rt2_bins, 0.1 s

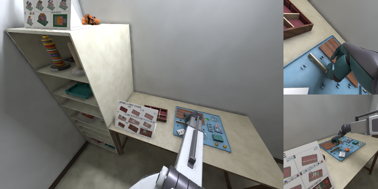R 553 -435 71, 0 2 -100, 94 -35 -1, 2, tips 17 33 104, 18 63 105, 6 37 86, -9 31 78, -18 32 70. Base. Camera 37 151 934, 76 -17 -63, -22 -98 0

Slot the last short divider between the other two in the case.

0 122 122 121 128 126 117 251 128 128 128 128 128 128 128 128 128 128 128 128 128 128 128 128 128 128
